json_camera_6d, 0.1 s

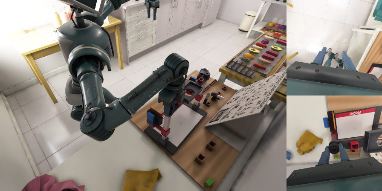R 104 55 635, 1 71 70, 62 -56 55, 29. L 64 -597 1208, 1 70 71, 65 53 -54, 50. Base. Camera 1544, 0 -70 -71
{"right": {"position": [0.104, 0.055, 0.635], "rotation": [-0.782, -0.431, 0.449, 0.623, -0.555, 0.551], "gripper": 0.029}, "left": {"position": [0.064, -0.597, 1.208], "rotation": [0.756, -0.475, 0.451, 0.655, 0.534, -0.535], "gripper": 0.050}, "base": [0.000, 0.000, 0.000]}

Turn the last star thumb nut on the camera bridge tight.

{"right": {"position": [0.104, 0.055, 0.635], "rotation": [-0.772, -0.441, 0.458, 0.636, -0.548, 0.544], "gripper": 0.051}, "left": {"position": [0.064, -0.597, 1.209], "rotation": [0.756, -0.475, 0.451, 0.655, 0.534, -0.535], "gripper": 0.050}, "base": [0.000, 0.000, 0.000]}
